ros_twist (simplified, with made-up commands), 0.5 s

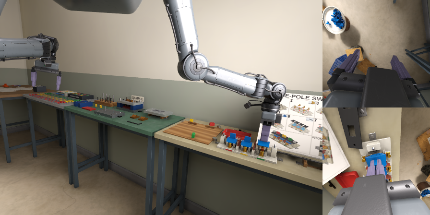R 103 -693 74, 0 0 -100, -82 57 0, 7. L 313 358 237, 10 20 -97, 38 -91 -15, 94. Base. Camera -573 -210 334, 98 -4 -21, -3 -100 5

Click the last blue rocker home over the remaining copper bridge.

right_twist: {linear: {x: -0.001, y: -0.001, z: -0.008}, angular: {x: 0.00, y: 0.00, z: 0.00}}
right_gripper: {position: 0.000}
left_twist: {linear: {x: 0.000, y: 0.000, z: 0.000}, angular: {x: 0.00, y: 0.00, z: 0.00}}
left_gripper: {position: 0.094}
cmd_vel: {linear: {x: 0.000, y: 0.000}, angular: {z: 0.000}}
